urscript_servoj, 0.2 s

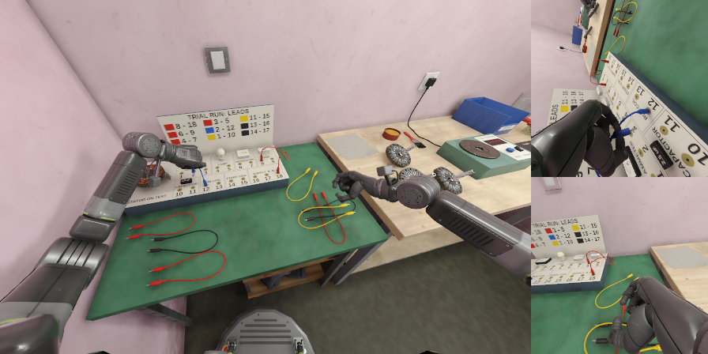R joints 30 68 -39 111 77 -37 47, 464 -234 990, 2 67 -74, 100 -4 0, 12, tips 17 28 106, 17 66 108, 6 44 74, -10 40 66, -21 39 60. L joints 43 36 -23 86 59 -74 -69, 591 280 990, 50 24 -84, -25 96 12, 0, tips 17 -35 106, 19 -56 108, 6 -45 63, -10 -42 56, -22 -42 51. Torso joints 362. Base. Head 0 45. Camera 76 -1 1457, 70 0 -71, 0 -100 0
servoj([0.5152, 1.1880, -0.6802, 1.9386, 1.3502, -0.6391, 0.8140]) # right
rq_move(223) # right
set_thumb([0.017, 0.028, 0.106]) # right
set_index([0.017, 0.066, 0.108]) # right
set_middle([0.006, 0.044, 0.074]) # right
set_ring([-0.010, 0.040, 0.066]) # right
set_little([-0.021, 0.039, 0.060]) # right
servoj([0.7573, 0.6342, -0.4078, 1.5087, 1.0369, -1.2943, -1.2078]) # left
rq_move(254) # left
set_thumb([0.017, -0.035, 0.106]) # left
set_index([0.019, -0.056, 0.108]) # left
set_middle([0.006, -0.045, 0.063]) # left
set_ring([-0.010, -0.042, 0.056]) # left
set_little([-0.022, -0.042, 0.051]) # left
set_torso([0.362])
set_base([0.000, 0.000, 0.0000])
set_head([-0.0008, 0.7844])

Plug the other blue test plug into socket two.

servoj([0.5161, 1.1869, -0.6802, 1.9372, 1.3523, -0.6400, 0.8124]) # right
rq_move(222) # right
set_thumb([0.017, 0.027, 0.107]) # right
servoj([0.7060, 0.6305, -0.3417, 1.3966, 1.1059, -1.0584, -1.5135]) # left
rq_move(255) # left
set_thumb([0.018, -0.043, 0.101]) # left
set_index([0.020, -0.047, 0.103]) # left
set_head([-0.0019, 0.7838])
